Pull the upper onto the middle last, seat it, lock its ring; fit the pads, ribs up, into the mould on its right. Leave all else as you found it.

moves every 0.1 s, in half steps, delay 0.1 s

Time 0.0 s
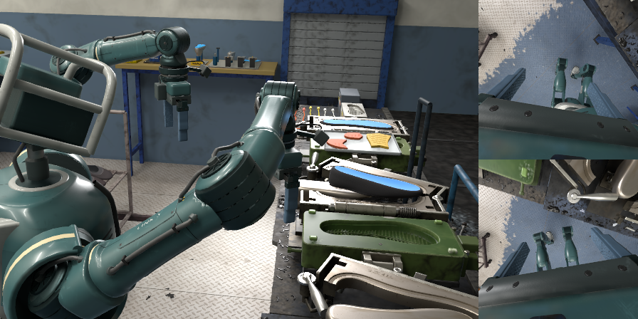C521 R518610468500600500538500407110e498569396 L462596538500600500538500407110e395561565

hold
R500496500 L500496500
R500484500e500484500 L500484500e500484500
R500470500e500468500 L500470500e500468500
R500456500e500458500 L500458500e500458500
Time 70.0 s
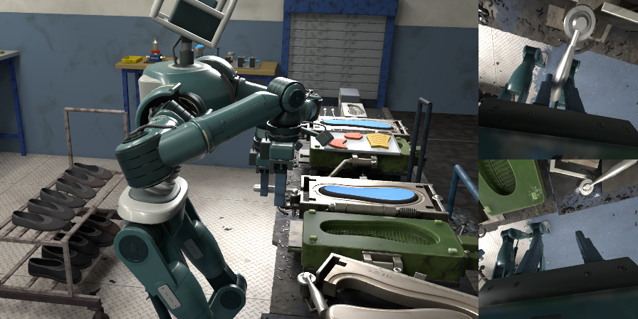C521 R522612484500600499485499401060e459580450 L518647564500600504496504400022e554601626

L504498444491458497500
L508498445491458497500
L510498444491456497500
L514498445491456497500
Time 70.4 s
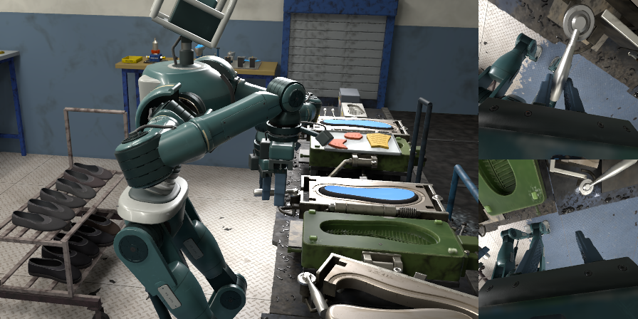C521 R522612484500600499485499401060e459580450 L519646558499600504524504403021e553602620

L516498446491456497500
L519498447491456495500
L521498448491456495500e495494479
L525498450491456495500
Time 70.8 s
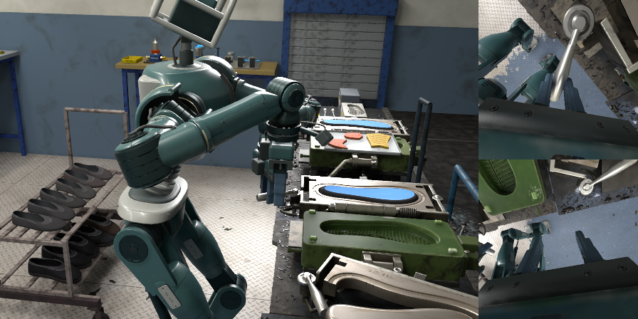C521 R522612484500600499485499401060e459580450 L520646552498600504550504414021e552602617

L528498453492456493500
L529498455492456493500
L529498457492458493500
L524498464492472493500
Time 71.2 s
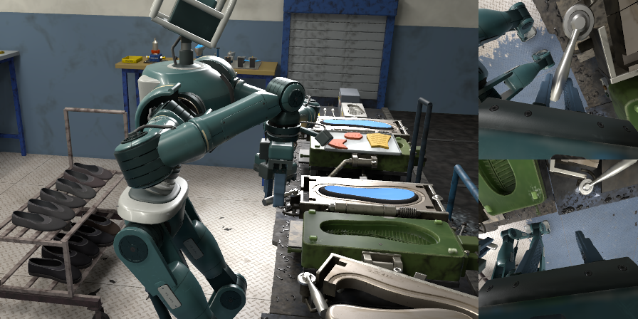C521 R522612484500600499485499401060e459580450 L524646547497600503571504430021e551603614

hold
hold
hold
L517498477494486493500
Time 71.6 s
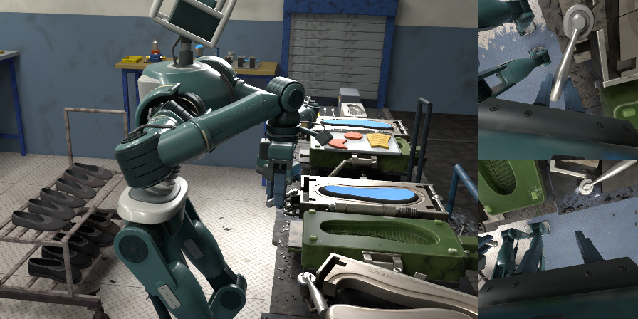C521 R522612484500600499485499401060e459580450 L525646546497600503575504434021e551603614

L524498477494480493500
hold
hold
hold
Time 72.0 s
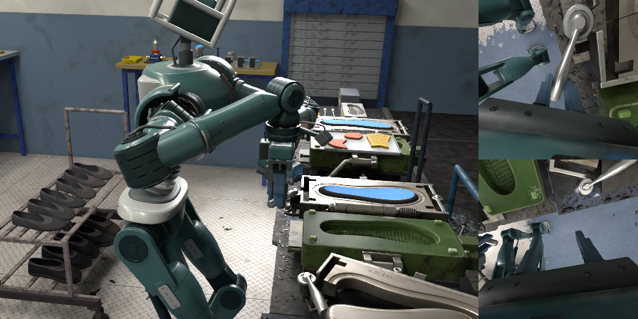C521 R522612484500600499485499401060e459580450 L525646545497600503578504438021e551603614

L525498477495480492500
L531498475495472492500
L527498478495476492500
hold
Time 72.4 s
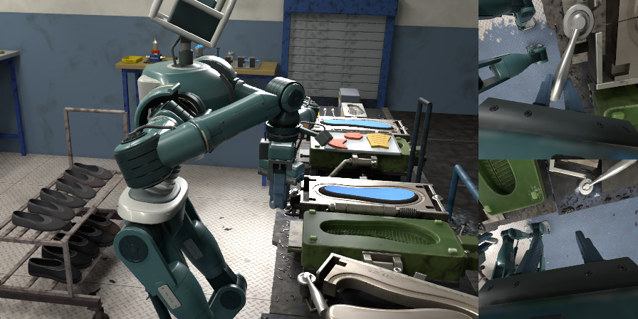C521 R522612484500600499485499401060e459580450 L527646544497600502583504444021e551603614

hold
L516498487496490494523
L510496489497494497500
L505494493499498497500
L495490502500502500500
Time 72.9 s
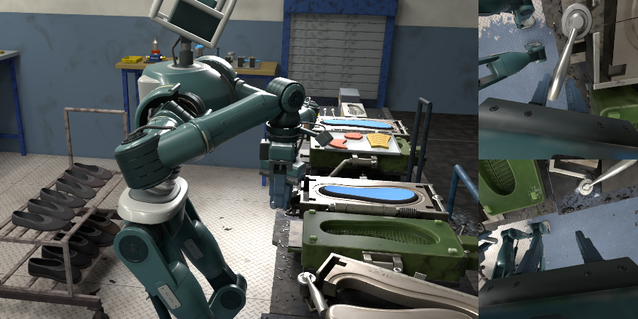C521 R523612483500600500485500401060e459580450 L528646543497600501583503445038e551603613

L493472506e506476502
L500448504e511440504
L508422507e512404507
L513410522500500500528e512394526
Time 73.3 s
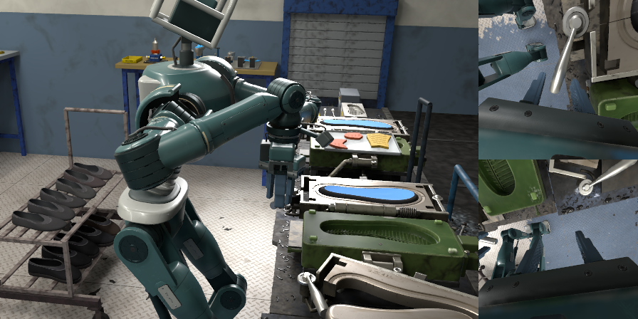C521 R522612483500600500485500401060e459580450 L527638544497600501583503444044e553591614

L528430551e514424554
L544460576500502500500e516454583
L553484588e514468601
L555494593500502500500
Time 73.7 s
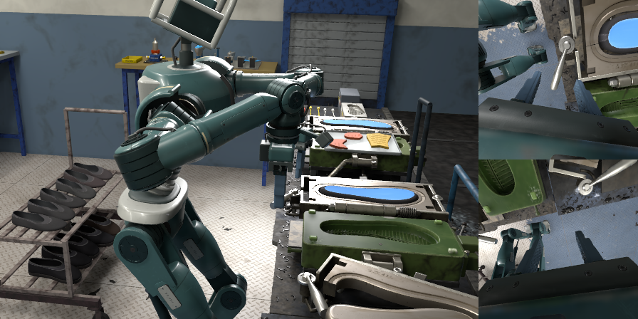C521 R522612483500600500485500401060e459580450 L535625556498600501582502443068e556578631

L553502594500502500500
L554502595500502500500
L554502595500502500500
L553502592
